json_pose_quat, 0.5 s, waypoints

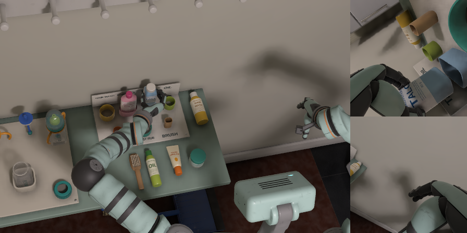R 464 -134 361, 0 0 -100, 100 0 0, 81, tips 13 -10 103, 18 89 104, 3 90 105. L 679 297 108, 94 22 -26, -23 97 0, 35, tips 12 -14 104, 17 -61 106, 4 -62 105. Base. Camera -267 387 1682, 48 -10 -87, 0 -99 11
{"right": {"position": [0.464, -0.134, 0.361], "rotation": [0.000, -0.707, -0.707, 0.000], "gripper": 0.081, "thumb": [0.013, -0.010, 0.103], "index": [0.018, 0.089, 0.104], "middle": [0.003, 0.090, 0.105]}, "left": {"position": [0.679, 0.297, 0.108], "rotation": [0.605, -0.091, 0.788, 0.068], "gripper": 0.035, "thumb": [0.012, -0.014, 0.104], "index": [0.017, -0.061, 0.106], "middle": [0.004, -0.062, 0.105]}, "base": [0.000, 0.000, 0.000]}

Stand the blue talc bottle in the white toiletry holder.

{"left": {"position": [0.681, 0.296, 0.088], "rotation": [0.595, -0.095, 0.796, 0.063], "gripper": 0.020, "thumb": [0.014, -0.036, 0.099], "index": [0.017, -0.046, 0.102], "middle": [0.003, -0.054, 0.103]}}
